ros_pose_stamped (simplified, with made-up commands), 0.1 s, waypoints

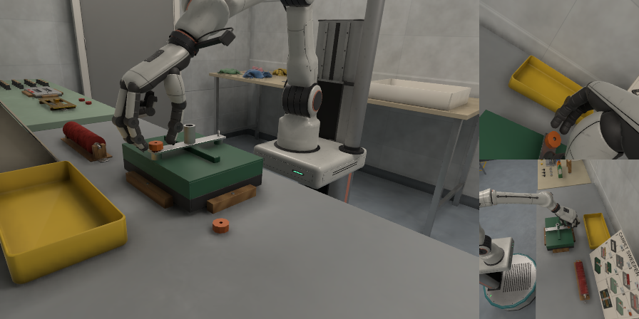R 691 93 938, 0 1 -100, 99 -15 0, 42, tips 21 35 176, 33 98 178, 9 98 178, -14 57 94, -30 55 84. Camera 1016 686 1145, -65 -67 -35, -73 68 4
pose: {position: {x: 0.6912, y: 0.0926, z: 0.9384}, orientation: {x: -0.759, y: -0.651, z: -0.004, w: 0.006}}
gripper: {position: 0.0423}
thumb: {thumb_x: 0.0215, thumb_y: 0.0347, thumb_z: 0.1763}
index: {index_x: 0.0334, index_y: 0.0983, index_z: 0.1782}
middle: {middle_x: 0.0093, middle_y: 0.0983, middle_z: 0.1781}
ring: {ring_x: -0.0139, ring_y: 0.0570, ring_z: 0.0936}
little: {little_x: -0.0303, little_y: 0.0553, little_z: 0.0842}

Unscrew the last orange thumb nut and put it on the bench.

pose: {position: {x: 0.6906, y: 0.0926, z: 0.9383}, orientation: {x: -0.872, y: -0.489, z: 0.003, w: 0.001}}
gripper: {position: 0.0420}
thumb: {thumb_x: 0.0214, thumb_y: 0.0348, thumb_z: 0.1761}
middle: {middle_x: 0.0093, middle_y: 0.0984, middle_z: 0.1781}
ring: {ring_x: -0.0138, ring_y: 0.0575, ring_z: 0.0929}
little: {little_x: -0.0300, little_y: 0.0553, little_z: 0.0843}
